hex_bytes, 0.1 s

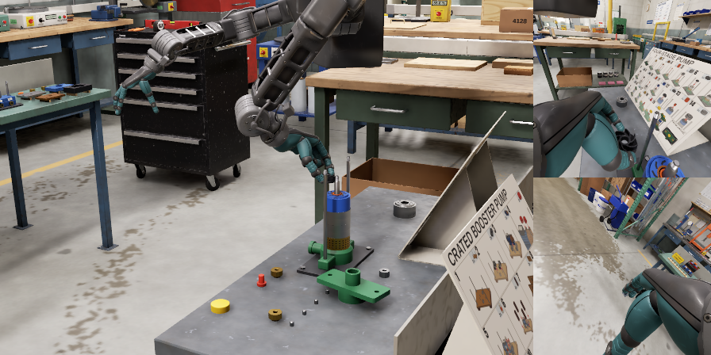R -413 455 2188, 0 100 0, -100 0 -4, 96, tips 15 -12 123, 21 106 124, 4 106 125, -13 107 122. L 124 480 1551, 53 80 -28, -47 0 -88, 25, tips 16 -18 124, 15 -70 125, 7 -45 63, -10 -43 56. Base. Camera 663, -1 30 95, 100 2 0

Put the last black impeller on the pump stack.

80080080080080080000080080080080080080080080080080080080089D8A17B47EC7FF801E4A80181880E8007E780D800800800800800800800800800
